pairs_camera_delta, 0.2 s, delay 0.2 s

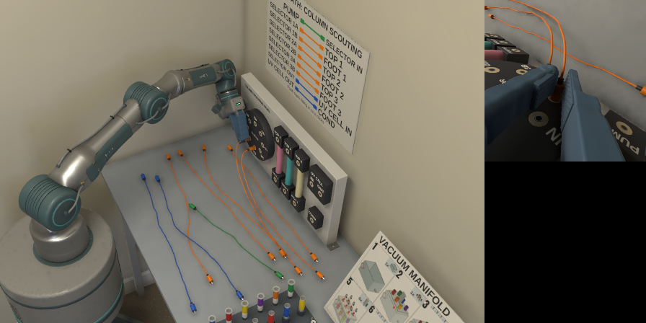R 1 -78 2041, 29 95 10, -36 1 93, 11. Base. Camera 1451, 0 -73 -69

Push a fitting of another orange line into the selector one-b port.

position x=-2 y=+0 z=-1 rotation rx=+0.1 ry=+0.0 rz=-0.1 grip=+15 | base forward=+0 left=+0 turn_left=+0.0
